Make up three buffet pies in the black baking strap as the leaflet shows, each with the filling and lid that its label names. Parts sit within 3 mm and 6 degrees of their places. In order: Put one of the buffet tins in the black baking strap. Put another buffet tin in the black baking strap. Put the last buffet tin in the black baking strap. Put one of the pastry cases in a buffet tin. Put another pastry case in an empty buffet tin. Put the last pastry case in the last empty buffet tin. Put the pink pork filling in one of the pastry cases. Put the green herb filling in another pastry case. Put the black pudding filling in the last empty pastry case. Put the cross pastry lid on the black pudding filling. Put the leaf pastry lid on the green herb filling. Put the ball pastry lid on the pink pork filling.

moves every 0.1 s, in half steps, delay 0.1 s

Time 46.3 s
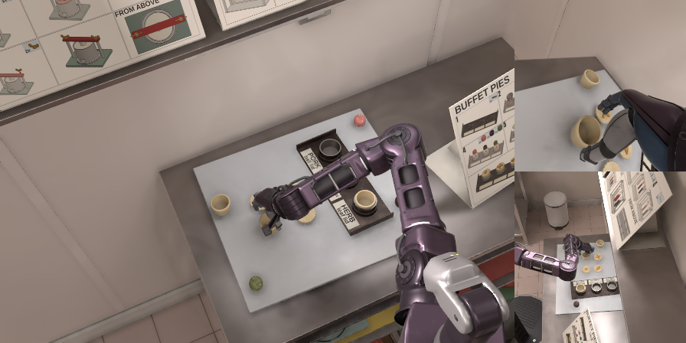C556 R480825436500600500438500579067t512500604i520579606m506579605r492534555l482533550e557763439

hold
R499512498
R499524498
R499526498
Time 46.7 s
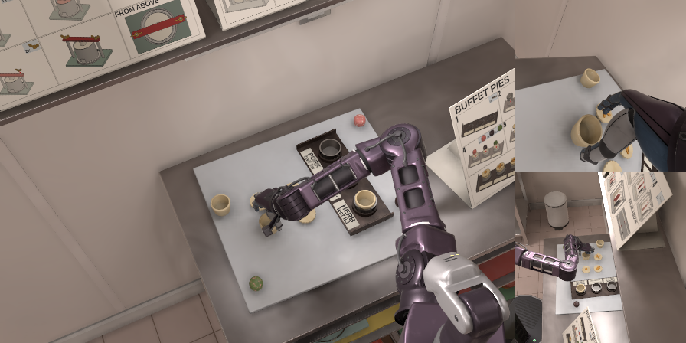C556 R480827436500600500438500579067t512500604i520579606m506579605r492534555l482533550e556764439

R499520498
R501512498
hold
hold
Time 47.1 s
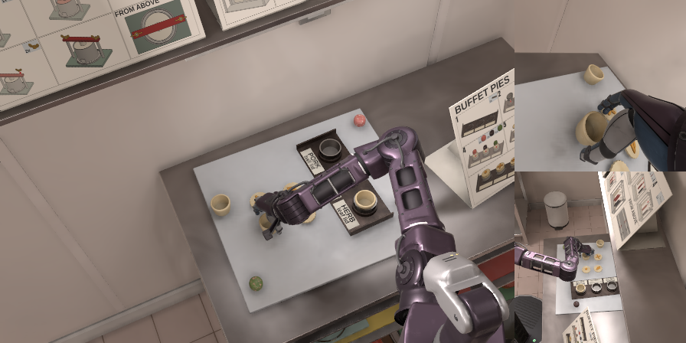C556 R480830436500600500438500579067t512500604i520579606m506579605r492534555l482533550e556765439

hold
Rt500514500i500491499m500488500
hold
R499500498t500513500i500490499m500488499
Rt500507500i500488500m500491500
